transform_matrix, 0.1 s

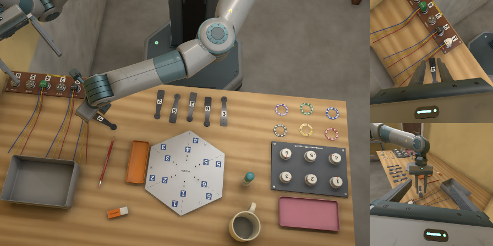R 521 -446 234, 66 63 -41, 71 -71 5, 128. L 576 -330 48, -16 -33 -93, -86 51 -3, 38. Camera 1017 -7 1108, -36 -1 -93, -3 100 0
right matrix: 0.258 0.707 0.659 0.521 0.318 -0.706 0.633 -0.446 0.912 0.046 -0.407 0.234; gripper: 0.128
left matrix: -0.479 -0.863 -0.162 0.576 -0.796 0.505 -0.334 -0.330 0.370 -0.031 -0.929 0.048; gripper: 0.038

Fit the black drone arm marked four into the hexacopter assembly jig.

right matrix: 0.257 0.707 0.659 0.521 0.319 -0.706 0.633 -0.446 0.912 0.047 -0.407 0.234
left matrix: -0.479 -0.863 -0.161 0.576 -0.796 0.505 -0.334 -0.331 0.369 -0.031 -0.929 0.036
